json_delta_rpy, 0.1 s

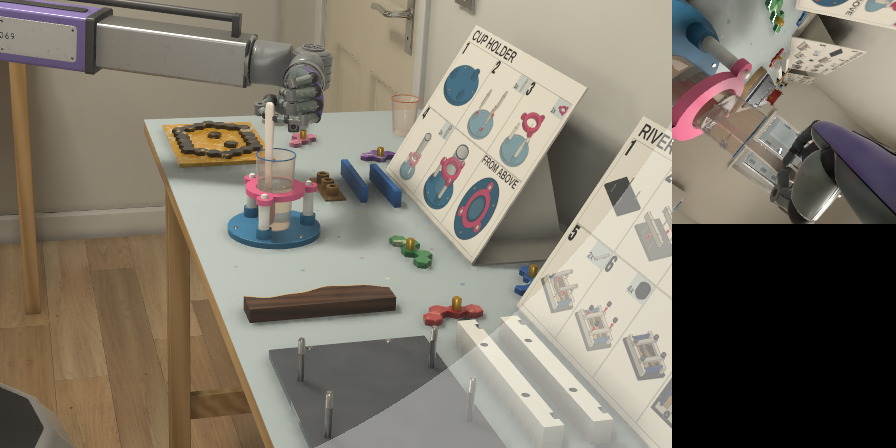R 702 -301 189, -69 -73 -2, 73 -69 0, 0, tips 17 36 104, 19 58 103, 7 33 70, -8 29 64, -17 31 56. Base. Camera 818 -1889 659, 0 93 -37, 100 2 4

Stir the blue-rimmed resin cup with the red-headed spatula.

{"arm": {"position": {"x": 8.0, "y": -0.2, "z": 0.0}}}
